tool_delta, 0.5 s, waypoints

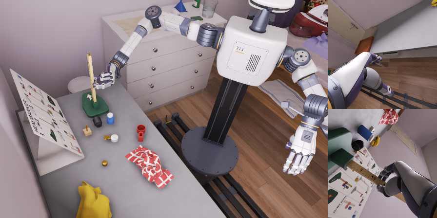R -260 814 962, -84 2 -55, 55 4 -84, 16, tips 15 30 124, 24 61 125, 6 60 124, -10 43 56, -22 42 51. L 549 747 538, 0 100 0, 37 0 93, 96, tips 15 12 123, 21 -106 124, 4 -106 125, -13 -107 122, -28 -104 102. Base. Camera 991, 7 70 71, 99 -10 0

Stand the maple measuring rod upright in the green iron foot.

R503500500500500501499t500499500i500500500m500500500r500500500l501500501 L500500500 B500500500
